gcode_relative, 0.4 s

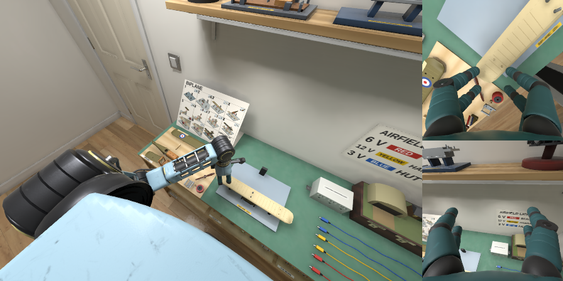R 444 -306 588, 94 18 -29, 17 -98 -5, 112, tips 19 -66 131, 19 66 131, -19 66 131, -19 -66 131. L 385 153 100, 4 -4 -100, -77 -64 0, 42, tips 19 29 131, 19 -29 131, -19 -29 131, -19 29 131. Base. Head 33 52. Camera 115 40 730, 52 34 -79, 54 -84 0

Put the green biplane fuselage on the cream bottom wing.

T2 G91 G1 X-2.6 Y38.5 Z2.3 A-0.2 B-0.5 C16.0 S42.5
